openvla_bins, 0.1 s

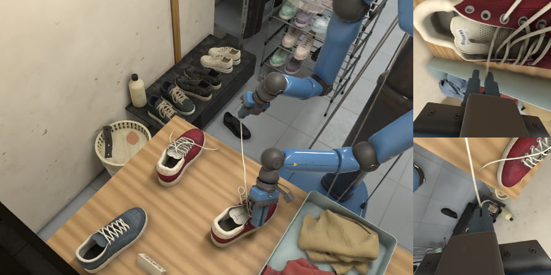R 136 -90 1380, -42 41 81, -90 -12 -41, 2. L 169 279 1183, -17 94 28, 81 -3 59, 13. Base. Camera 2039, 2 -59 -81

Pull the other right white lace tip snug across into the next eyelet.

128 128 128 128 128 128 0 125 124 130 137 134 117 35 128 128 128
